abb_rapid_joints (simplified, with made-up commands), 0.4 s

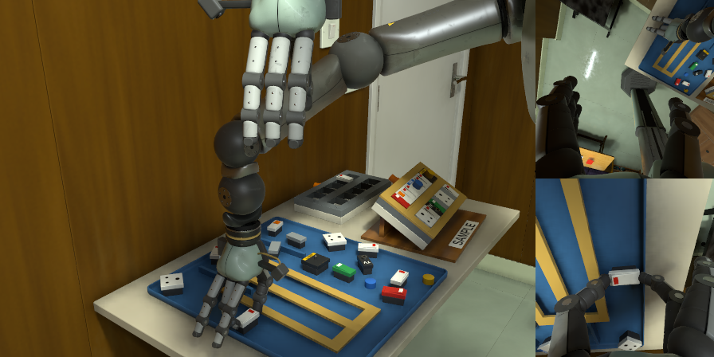R joints 74 -6 -106 52 -69 -4 83, 551 49 39, 0 1 -100, 40 92 1, 39, tips 0 -29 144, 23 96 135, 0 27 146, -23 96 135. L joints -26 136 49 124 -74 40 -110, 419 248 456, 0 0 -100, 0 -100 0, 126, tips 0 76 145, 23 -74 147, 0 -74 147, -23 -74 147. Torso joints 892. Base. Camera 279 813 598, 27 -90 -35, -96 -28 -2
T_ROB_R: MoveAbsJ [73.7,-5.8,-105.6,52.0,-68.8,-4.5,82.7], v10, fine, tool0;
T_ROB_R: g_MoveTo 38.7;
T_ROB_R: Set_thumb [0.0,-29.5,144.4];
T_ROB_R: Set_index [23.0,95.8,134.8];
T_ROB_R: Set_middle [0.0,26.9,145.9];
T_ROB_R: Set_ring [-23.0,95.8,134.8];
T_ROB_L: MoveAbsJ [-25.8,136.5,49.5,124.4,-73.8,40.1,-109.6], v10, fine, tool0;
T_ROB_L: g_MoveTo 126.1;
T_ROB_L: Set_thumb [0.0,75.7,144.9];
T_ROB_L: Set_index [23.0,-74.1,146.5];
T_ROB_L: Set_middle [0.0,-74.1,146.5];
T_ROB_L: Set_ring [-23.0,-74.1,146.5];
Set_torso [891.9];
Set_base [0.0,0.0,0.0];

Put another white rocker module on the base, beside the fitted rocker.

T_ROB_R: MoveAbsJ [78.5,2.2,-104.0,65.4,-71.8,-4.6,83.7], v150, fine, tool0;
T_ROB_R: g_MoveTo 23.7;
T_ROB_R: Set_thumb [0.0,-9.7,138.5];
T_ROB_R: Set_index [23.0,87.1,140.2];
T_ROB_R: Set_middle [0.0,-1.7,136.0];
T_ROB_R: Set_ring [-23.0,87.1,140.2];
T_ROB_L: MoveAbsJ [-25.9,136.6,49.6,124.4,-73.7,40.0,-109.3], v10, fine, tool0;
